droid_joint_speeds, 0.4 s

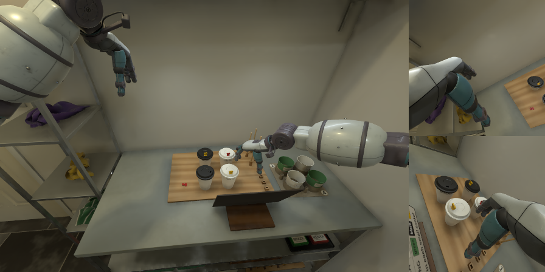R joints 94 64 -104 102 77 -35 9, 684 -298 162, 0 -1 -100, 82 58 0, 109, tips 21 -7 154, 34 123 155, 10 122 155. L joints 90 39 -47 100 56 -103 43, 743 196 561, 0 0 -100, -100 0 0, 119, tips 22 14 152, 30 -130 154, 6 -130 154. Torso joints 552. Base. Camera 138 -10 748, 81 -10 -58, -12 -99 0

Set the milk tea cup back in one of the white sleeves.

[0.01, -0.26, -0.02, 0.09, -0.36, -0.08, 0.51, 0.08, 0.000, 0.000, 0.000, 0.000, 0.000, 0.000, 0.000, 0.000, 0.000, 0.00, 0.00, 0.00, 0.00, 0.00, 0.00, 0.00, 0.00, 0.000, 0.000, 0.000, 0.000, 0.000, 0.000, 0.000, 0.000, 0.000, 0.000, 0.000, 0.000, 0.000]
